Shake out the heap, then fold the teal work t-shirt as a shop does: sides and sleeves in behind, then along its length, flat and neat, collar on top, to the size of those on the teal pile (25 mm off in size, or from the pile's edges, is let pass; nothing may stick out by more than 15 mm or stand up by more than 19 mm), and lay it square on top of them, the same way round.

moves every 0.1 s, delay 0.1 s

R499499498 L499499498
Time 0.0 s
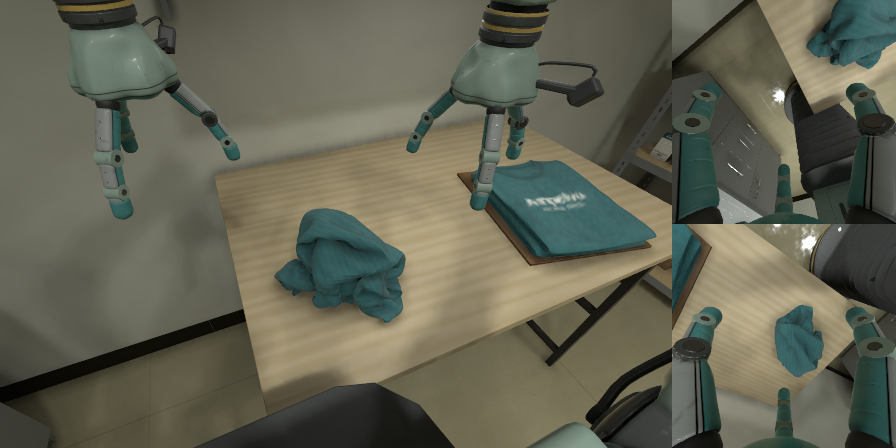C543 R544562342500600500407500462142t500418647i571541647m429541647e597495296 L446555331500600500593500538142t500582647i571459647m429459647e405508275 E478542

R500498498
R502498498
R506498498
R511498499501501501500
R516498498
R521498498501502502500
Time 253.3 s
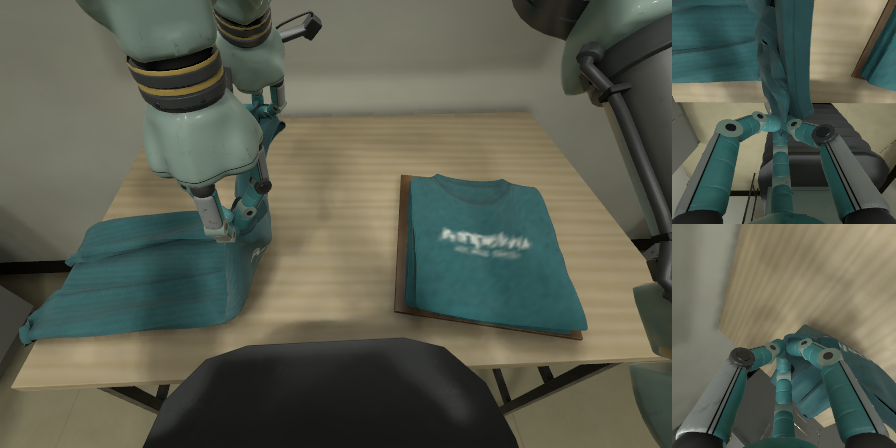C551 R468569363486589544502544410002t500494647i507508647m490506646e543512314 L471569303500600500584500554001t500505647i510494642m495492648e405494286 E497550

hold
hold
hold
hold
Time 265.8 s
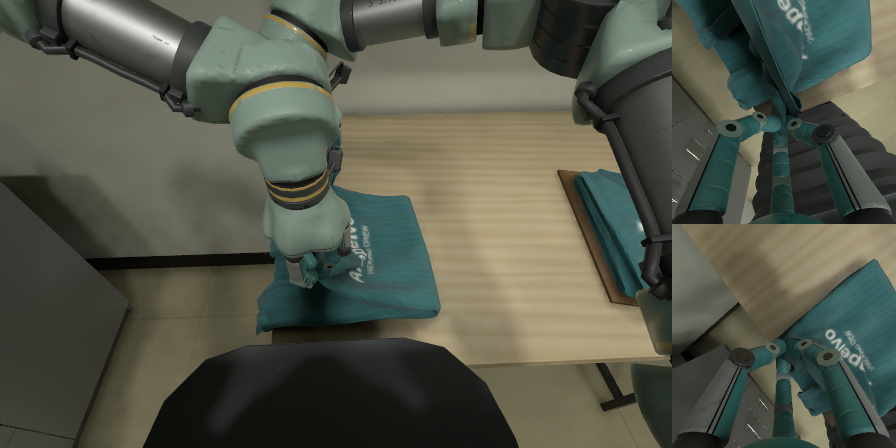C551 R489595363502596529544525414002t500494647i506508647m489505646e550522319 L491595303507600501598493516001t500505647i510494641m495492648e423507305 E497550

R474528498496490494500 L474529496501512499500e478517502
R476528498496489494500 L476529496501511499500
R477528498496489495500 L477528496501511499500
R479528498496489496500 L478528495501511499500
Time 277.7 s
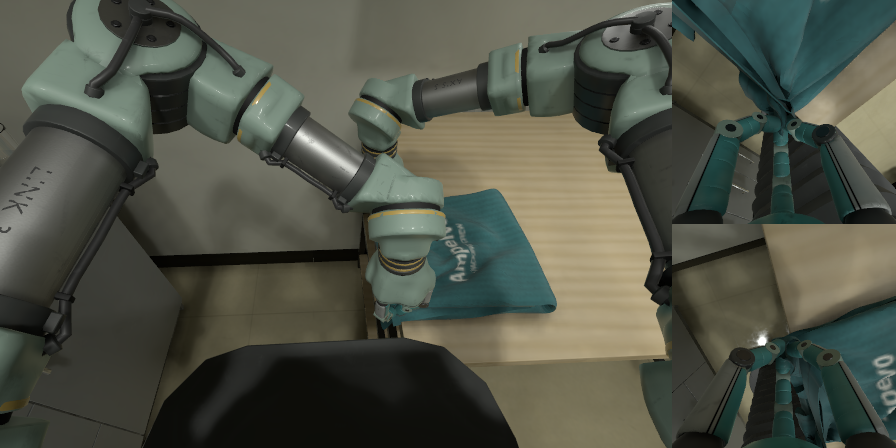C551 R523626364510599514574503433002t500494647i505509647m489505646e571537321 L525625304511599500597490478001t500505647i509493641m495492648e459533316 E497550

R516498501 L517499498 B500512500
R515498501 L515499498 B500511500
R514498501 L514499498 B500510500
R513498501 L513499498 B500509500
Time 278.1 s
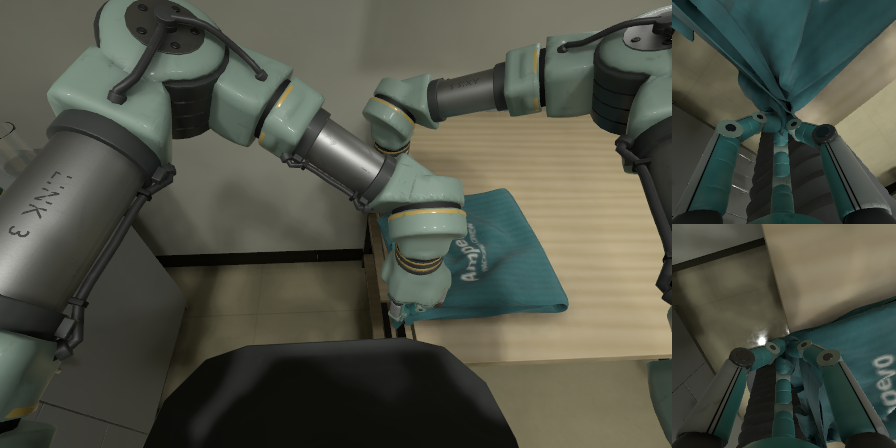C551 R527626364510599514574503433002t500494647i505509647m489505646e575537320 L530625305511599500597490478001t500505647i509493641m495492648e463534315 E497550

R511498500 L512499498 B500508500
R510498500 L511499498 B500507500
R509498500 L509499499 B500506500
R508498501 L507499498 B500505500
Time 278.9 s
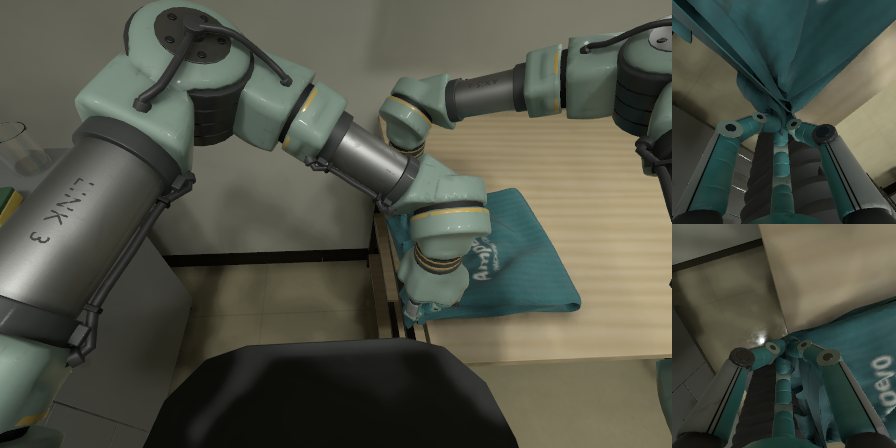C551 R533626364510599514574503432002t500494647i505509647m489505646e579537319 L536626305511599500597490478001t500505647i509493641m495492648e468535314 E497550

R502498500
hold
hold
hold
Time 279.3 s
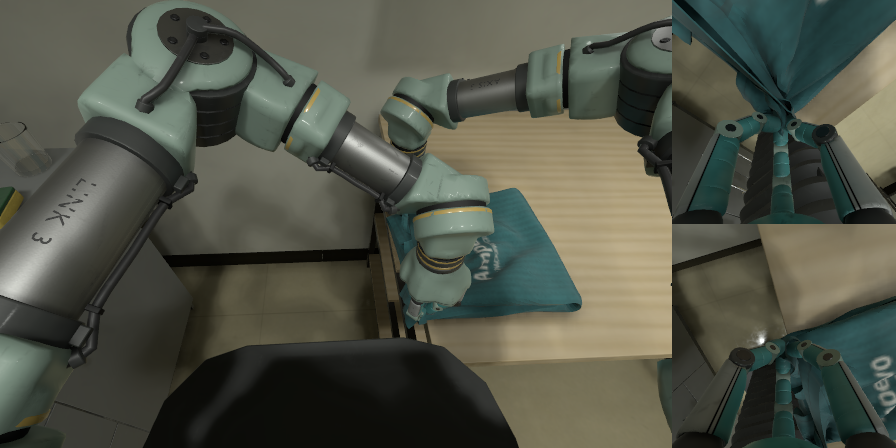C551 R533626364510599514574503432002t500494647i505509647m489505646e579537319 L536625305511599500597490478001t500505647i510493641m495492648e468535314 E497550

R499498499500500500500 L499499499
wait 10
R499499500501500497500 L498499498500499497500
R498500500500501493500 L497500498500499493500
R496501500500501489500 L496501497500499489500
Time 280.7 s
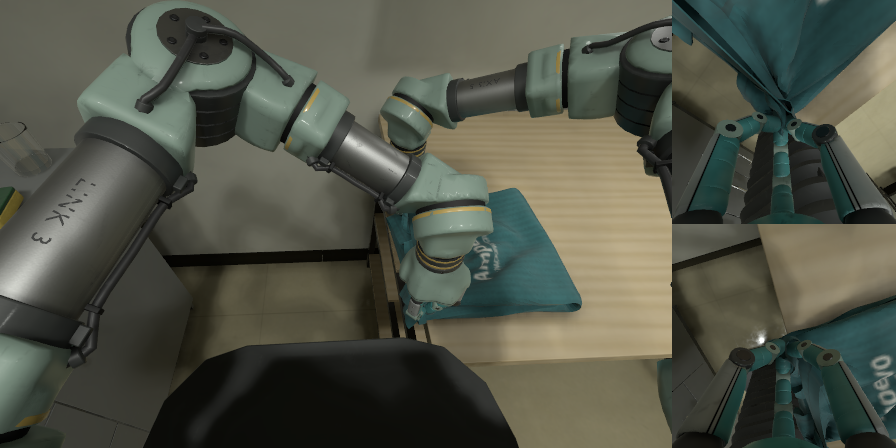C551 R533626364511598514574502432002t500494647i505509647m489505646e578537319 L536626305512599501597489479001t500505647i510493641m495492648e466536315 E497550

R495501500500502487500 L496502497500499487500
R494501500501502486500 L495502497500498486500
R495501500501502485500 L496502497499498485500
R495501500500502484500 L496503497499498484500
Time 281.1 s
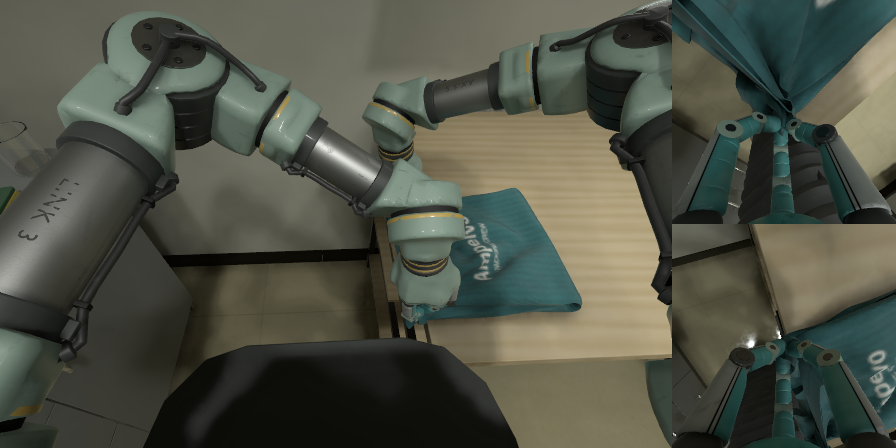C551 R532627364522597513572493431002t500494647i505509647m489505646e571536321 L535626305523597501595478480001t500505647i510493641m495492648e460538317 E497550

R495502501500502483500e458508506 L495503497499498483500
R495502501500503483500e458513506 L494503497500498482500
R495503501500503483500e458516505 L494503497500498482500
R495502500500503483500e461517503 L495503496500498483500
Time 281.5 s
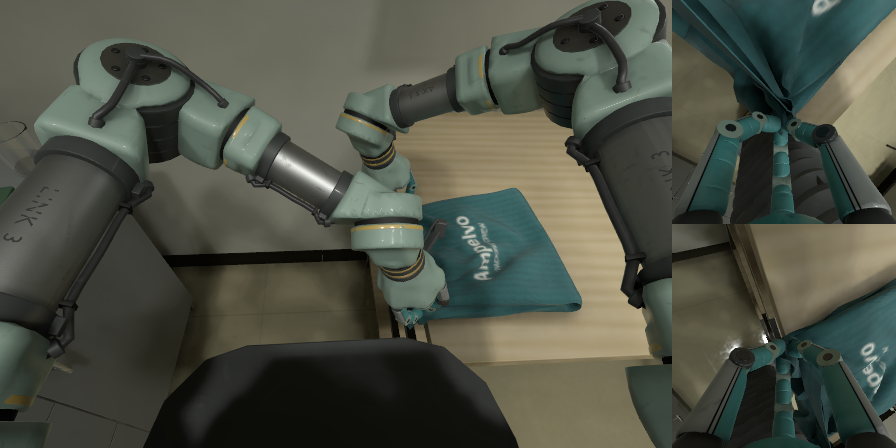C551 R531627365540591512568479429002t500494647i505509647m489505646e556538323 L534627305541591501590460482001t500505647i510493641m495492648e446546319 E497550

R496503500500502483500e462519502 L496503496500498483500
R496502500500502484500e464523502 L496504497500498484500
R496502500500502485500e468525501 L496504497500498485500
R497503500500502486500e470525500 L496504497500498486500
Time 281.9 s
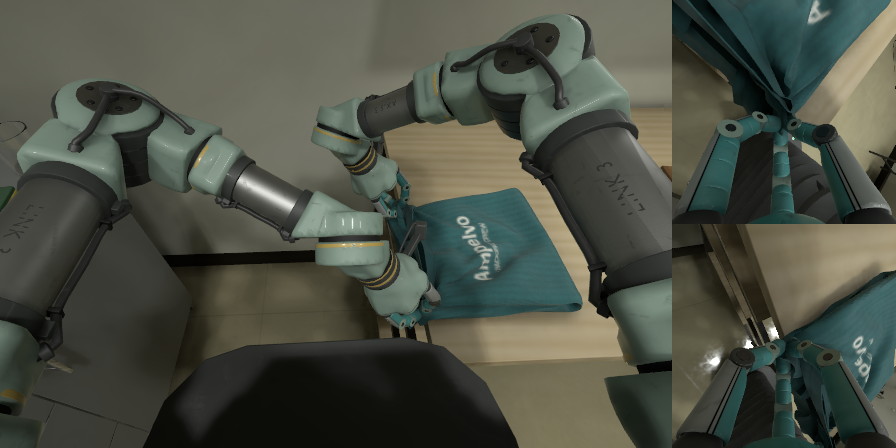C551 R531628365556583510561468428002t500494647i505509647m489505646e546543324 L533628304556583502582445484001t500505647i510494641m495492648e436557319 E497550

R497502500501502488500 L497503497500498487500
R498501500501501491500 L498502497500499491500
hold
R501499500
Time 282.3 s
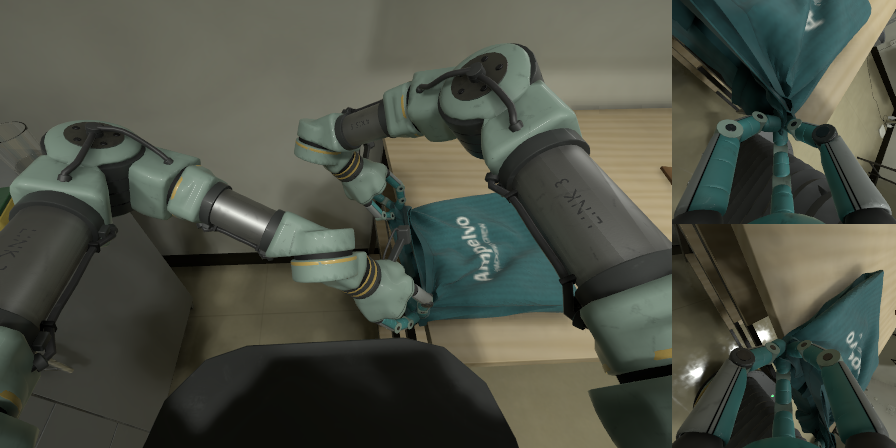C551 R530629365565576509556461427002t500494647i505509647m489505646e540547323 L533629304565576503575436486001t500505647i510494641m495492648e429564317 E497550

L501499498
hold
hold
hold
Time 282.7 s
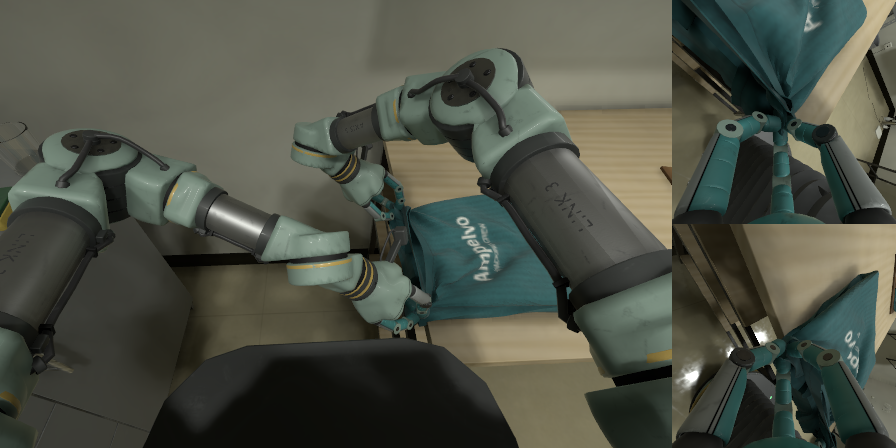C551 R530630365566574509555460427002t500494647i505509647m489505646e538548323 L533629304567574503574434486001t500505647i510494641m495492648e428566317 E497550

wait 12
Rt500524482i473479473m529485476 Lt500477481i480512485m530522470
Rt500497495i498493492m506498493 Lt500504495i500501499m503507491
Rt500479499i523507500m483511501 Lt500524499i519489505m478492499
Rt500472500i529511501m478515502 Lt500529500i524485506m472487499
Rt500471501i531512502m475517502 Lt500532501i523486505m472485502
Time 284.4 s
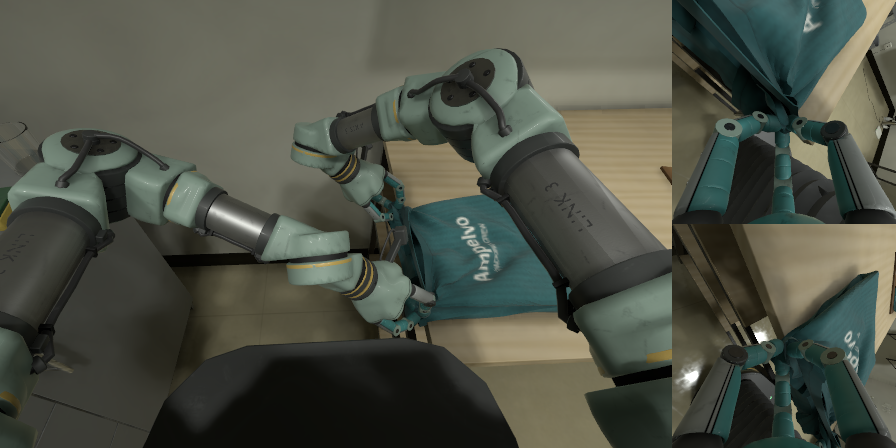C551 R530630365566574509555460427009t500488645i508509644m487506644e538548323 L533629304567574503574434486009t500513645i513493642m492494644e428566317 E497550

Rt500485501i523509500m488508501 Lt500523500i511494502m486493501
Rt500495500i507503500m497502500 Lt500507500i503499500m496498500
Ri498500500 Lt500497501
Ri494498501 Lt500493501
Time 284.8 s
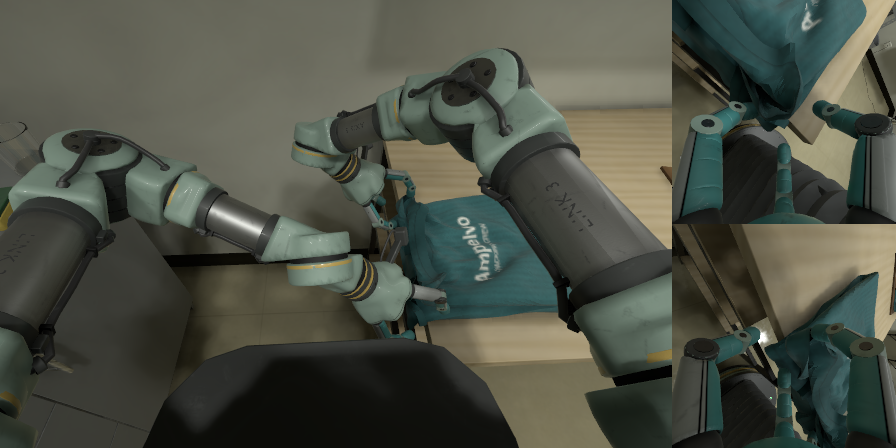C551 R530630365566574509555460427065t500461646i538521646m466520647e539548323 L533630304567575503574434486064t500544646i533481647m467481646e428566317 E497550

Rm501499500 L500499499
Ri498499500 Lt500498500
hold
hold
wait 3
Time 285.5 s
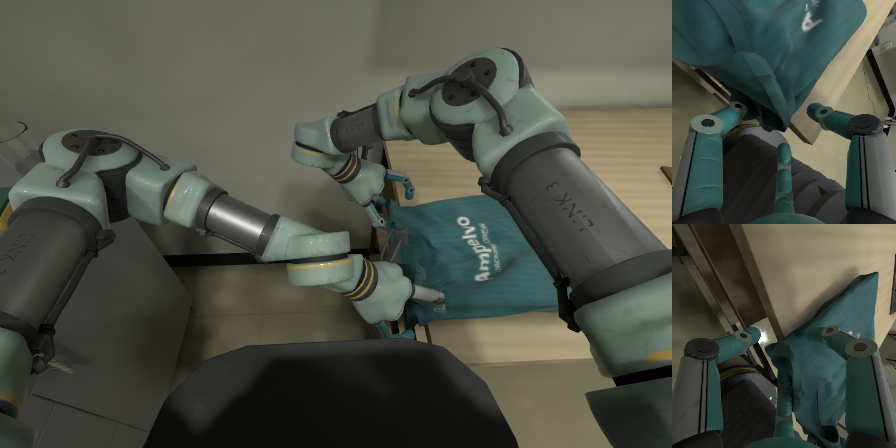C551 R530630365566574509555460427060t500462646i533519646m467519647e539548323 L533630304567575503574434486060t500538647i533481646m467481646e428566317 E497550

hold
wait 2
L499499499500500499500
R494499498499499498500e490509499 L491499499499499497500
R485499497499498496500e482514497 L480499499498498495500
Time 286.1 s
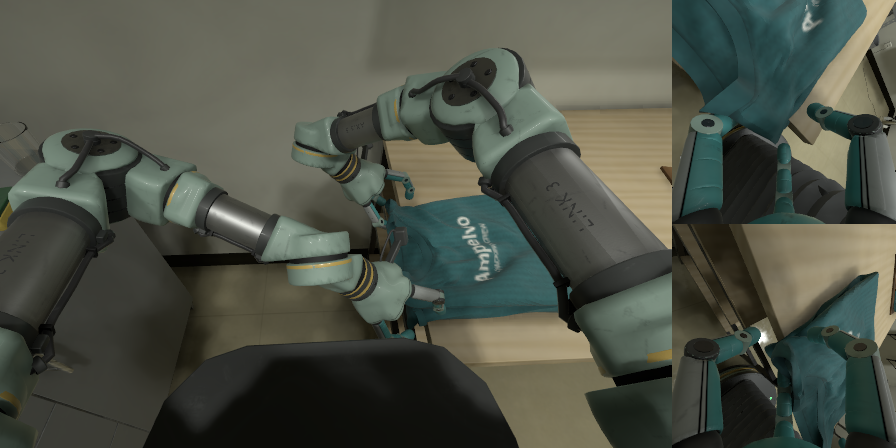C551 R530629365566574509555460427060t500462646i533519646m467519647e538548323 L532630304567574503574434486060t500538647i533481646m467481646e427566317 E497550

R478499496498497495500e474518496 L473499500496495494500
R476499495497496494500e470518495 L472499500494493493500
R477499494496495494500e471516493 L475499500491491494500
R479498494494494494500e472515492 L479499501490490494500
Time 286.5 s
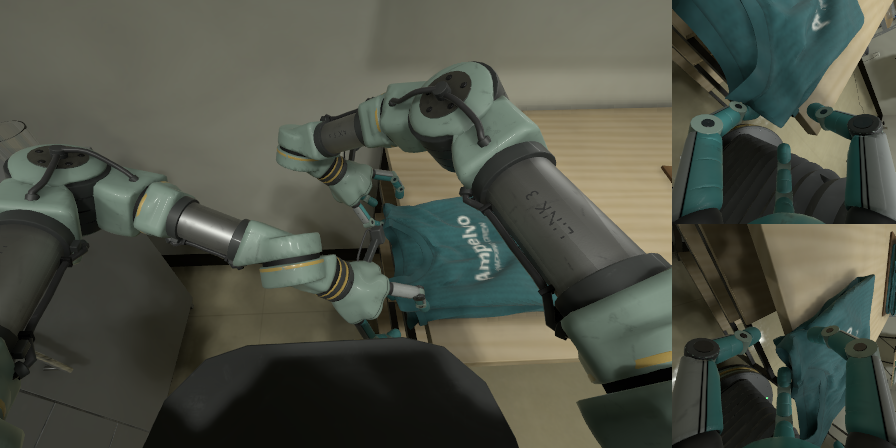C551 R523629364570571509555455430060t500462646i533519646m467519647e531552322 L525629304572570503570428494060t500538647i533481646m467481646e416570313 E497550

R482498493494493494500e474514493 L483499501489490495500
R484498493493493494500e476513492 L485499501488489494500
R486498494493492494500e477513493 L488498501488489495500
R489498494492492494500e481515494 L491498501487489495500
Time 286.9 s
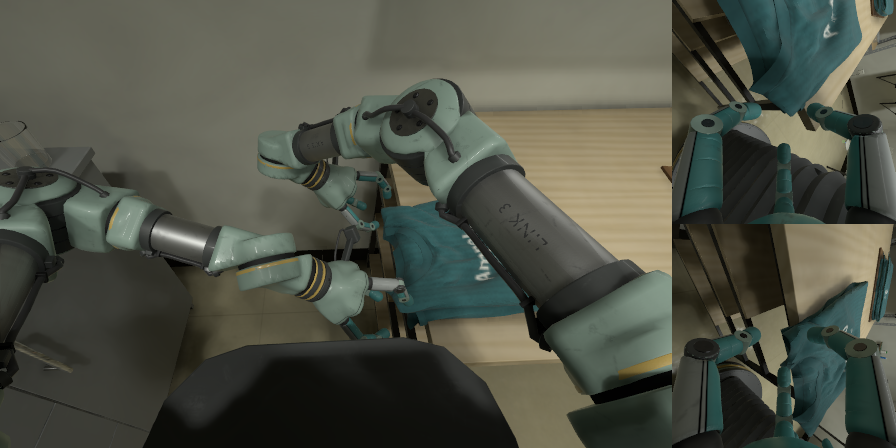C551 R518629363573567510556447436060t500462646i533519646m467519647e526554320 L520629305575566503566425509060t500538647i533481646m467481646e409573310 E497550

R491499495491492494500e484515493 L493499500486489496500
R493499495490491495500e489512494 L495499501485488497500
R495499496490491496500 L495500500485488497500
R496499495490491497500 L495499501485488498500
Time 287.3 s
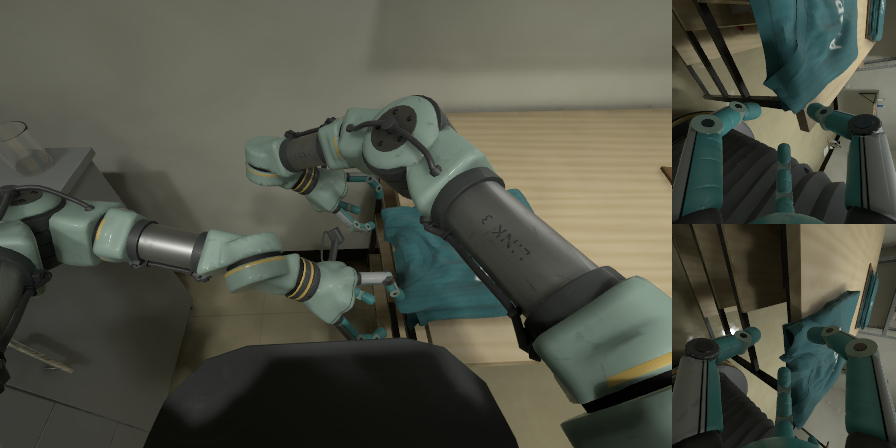C551 R515629362577563510559437449060t500462646i533519646m467519647e520558318 L517629306577563503560426530060t500538647i533481646m467481646e403578306 E497550

R496499496490492497500 L496499500485488498500
R496499496489492497500 L496499501485488498500
R497499496489492496500e491510495 L497500500484488497500
R497499496489492496500 L497500501484488497500
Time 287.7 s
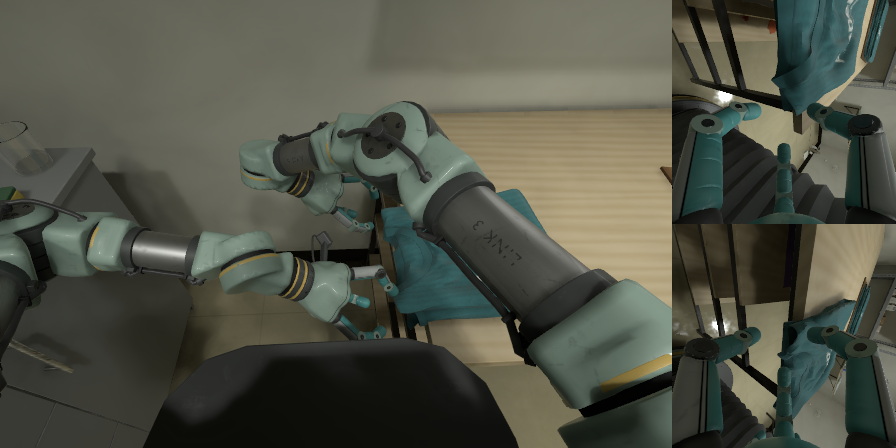C551 R514629361578562510560430461060t500462646i533519646m467519647e518559317 L516629306579562502553431549060t500538647i533481646m467481646e401582303 E497550

R497499496490491497500 L498500500485488497500e494509493
R498499496490492497500 L498499500485488498500
R499499497490492497500 L498499499486488498500
R499499497490492497500 L499499499486489498500
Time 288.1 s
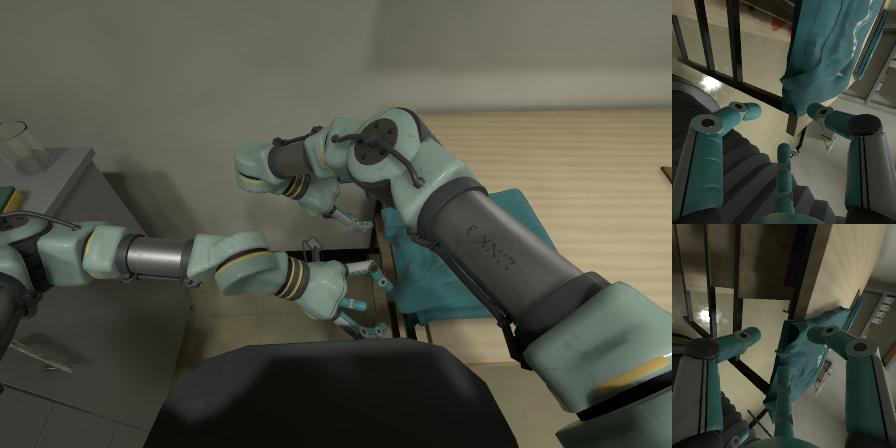C551 R513629360579560510560425473060t500462646i533519646m467519647e517560317 L515629307580560503545438564060t500538647i533481646m467481646e399584301 E497550

R499500497491492497500 L499500499486489498500
R500500497491493497500 L500500500487490498500
R500500498492493497500 L500500500487490498500
R501500498492494498500e496508498 L500500499488491498500
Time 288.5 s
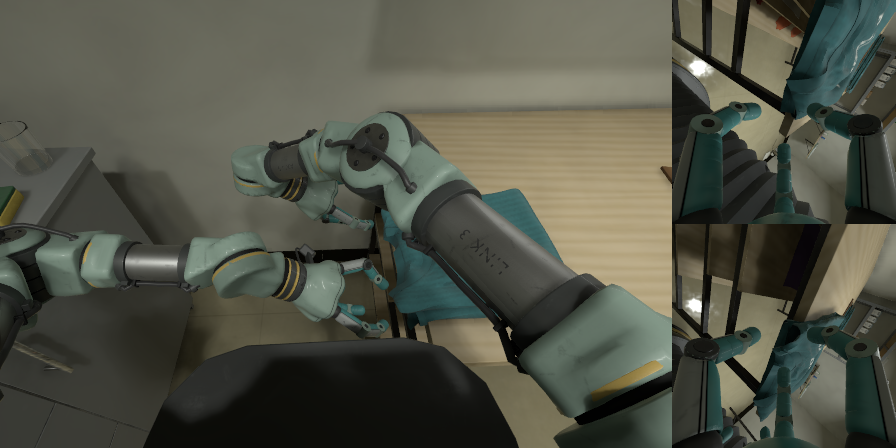C551 R512629360581558510559420487060t500462646i533519646m467519647e514561316 L514629307581559503534449579060t500538647i533481646m467481646e398588298 E497550

R501500498492494498500 L500500499489491498500
R501500498493494498500 L500500499490492498500
L501500499492494499500
R501498498497497499500
